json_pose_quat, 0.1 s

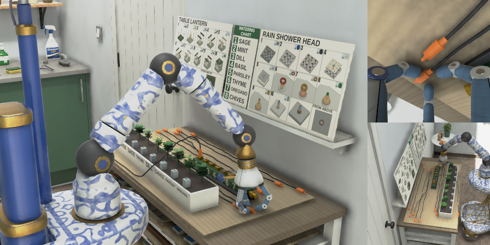R 518 -172 864, 4 -16 -99, 97 23 1, 29, tips 0 -23 133, 20 11 132, -20 11 132. Base. Camera -409 -1239 1623, 50 81 -31, 85 -53 0
{"arm": {"position": [0.518, -0.172, 0.864], "rotation": [0.065, 0.620, 0.781, -0.048], "gripper": 0.029, "thumb": [0.000, -0.023, 0.133], "index": [0.020, 0.011, 0.132], "middle": [-0.020, 0.011, 0.132]}, "base": [0.000, 0.000, 0.000]}

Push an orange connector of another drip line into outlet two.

{"arm": {"rotation": [0.066, 0.620, 0.781, -0.049], "gripper": 0.024, "thumb": [0.000, -0.019, 0.133], "index": [0.016, 0.009, 0.132], "middle": [-0.016, 0.009, 0.132]}}
